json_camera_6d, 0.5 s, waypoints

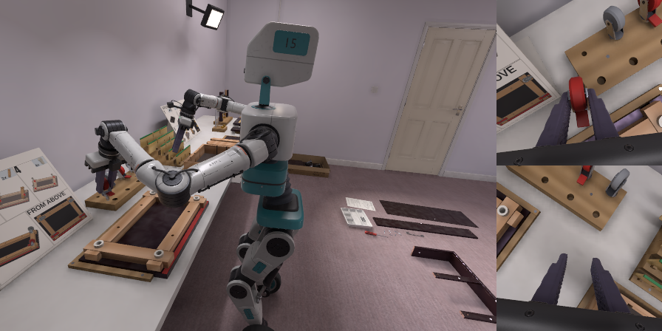R -355 -83 1172, -39 89 26, -30 -38 87, 40. L -529 81 889, -41 74 53, 52 -29 80, 28. Base. Camera 569, 6 -92 -39
{"right": {"position": [-0.355, -0.083, 1.172], "rotation": [-0.871, -0.258, -0.418, -0.304, -0.384, 0.872], "gripper": 0.040}, "left": {"position": [-0.529, 0.081, 0.889], "rotation": [-0.748, -0.610, 0.261, 0.518, -0.291, 0.805], "gripper": 0.028}, "base": [0.000, 0.000, 0.000]}

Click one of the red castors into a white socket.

{"right": {"position": [-0.355, -0.083, 1.172], "rotation": [-0.871, -0.258, -0.418, -0.304, -0.386, 0.871], "gripper": 0.040}, "left": {"position": [-0.402, 0.130, 0.792], "rotation": [-0.396, -0.712, 0.580, 0.886, -0.128, 0.447], "gripper": 0.000}, "base": [0.000, 0.000, 0.000]}
